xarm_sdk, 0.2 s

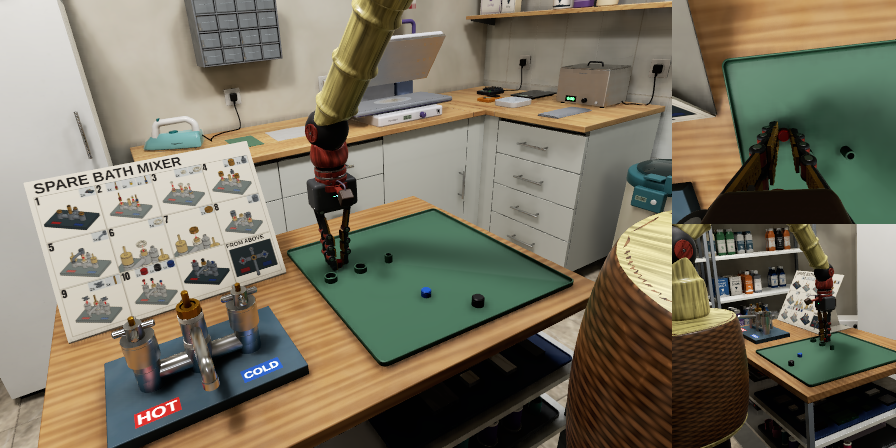R 682 124 28, 0 0 -100, -17 -99 0, 17. Base. Camera -20 533 486, 78 -46 -42, -54 -84 -7
arm.set_servo_cartesian([681.5, 123.9, 28.4, 179.9, -0.1, -9.8])
arm.set_gripper_position(112)
base.move(0.0, 0.0, 0.0)

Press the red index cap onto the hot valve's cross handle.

arm.set_servo_cartesian([681.4, 123.6, 28.6, 179.9, -0.1, -9.8])
arm.set_gripper_position(45)
base.move(0.1, 0.1, 0.0)
